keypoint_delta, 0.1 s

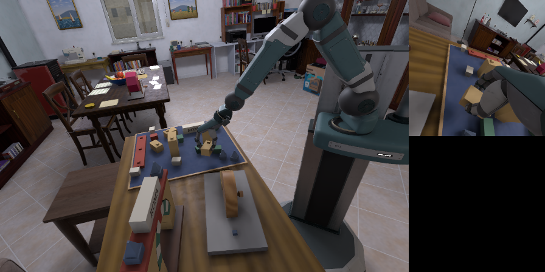R -38 497 701, -7 98 -18, -93 0 37, 35, tips 15 21 124, 21 70 125, 5 71 125. Base. Camera 589, -5 53 85, 100 9 0

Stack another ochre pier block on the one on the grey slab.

R516472498486500506514500495t501519495i499488497m500492498
